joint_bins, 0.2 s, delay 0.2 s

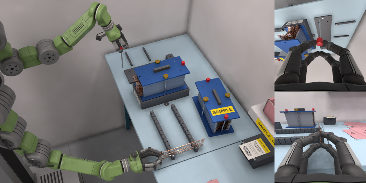R joints 23 -2 11 62 -57 31 127, 640 -345 45, 100 -6 -1, -6 -100 0, 0, tips 19 -4 144, 18 7 145, -18 7 145, -18 -4 145. L joints 4 8 69 47 143 124 35, 654 211 251, 41 -7 -91, 17 99 0, 12, tips 18 12 146, 18 -16 146, -18 -6 146, -18 4 146. Torso joints 781. Base. Camera 354 -950 1278, 20 62 -76, 94 -33 -3

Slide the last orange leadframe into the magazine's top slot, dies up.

133 101 157 142 88 128 169 0 128 128 128 128 128 128 128 129 129 128 128 129 128 128 128 128 128 128 128 0 128 128 128 126 128 128 128 128 128 128 128 128 128 128 128 128
